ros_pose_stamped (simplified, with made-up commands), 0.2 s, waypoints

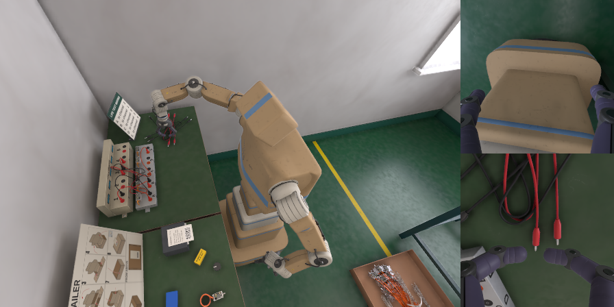R 472 -463 858, 3 7 -100, -96 28 -1, 17, tips 0 -19 129, 0 15 129. L 26 314 502, -13 -23 -96, 99 7 -15, 126, tips 0 75 146, 0 -74 147. Base. Camera 346 519 1890, -18 -58 -80, -96 26 2
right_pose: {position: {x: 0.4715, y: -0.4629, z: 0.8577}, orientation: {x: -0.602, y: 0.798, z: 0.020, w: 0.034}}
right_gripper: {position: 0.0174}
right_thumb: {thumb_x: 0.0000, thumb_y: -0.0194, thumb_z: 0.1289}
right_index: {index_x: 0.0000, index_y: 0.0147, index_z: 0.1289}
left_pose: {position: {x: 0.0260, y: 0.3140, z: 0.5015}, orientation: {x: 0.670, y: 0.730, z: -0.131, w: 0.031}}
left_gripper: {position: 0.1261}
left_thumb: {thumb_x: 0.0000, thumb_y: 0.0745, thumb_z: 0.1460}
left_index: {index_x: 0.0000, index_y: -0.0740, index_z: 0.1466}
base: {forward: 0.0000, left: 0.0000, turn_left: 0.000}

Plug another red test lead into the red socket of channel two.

right_pose: {position: {x: 0.4721, y: -0.4610, z: 0.8497}, orientation: {x: -0.591, y: 0.806, z: 0.026, w: 0.032}}
right_gripper: {position: 0.0209}
right_thumb: {thumb_x: 0.0000, thumb_y: -0.0196, thumb_z: 0.1305}
right_index: {index_x: 0.0000, index_y: 0.0183, index_z: 0.1307}
left_pose: {position: {x: 0.0260, y: 0.3139, z: 0.5017}, orientation: {x: 0.670, y: 0.730, z: -0.130, w: 0.033}}
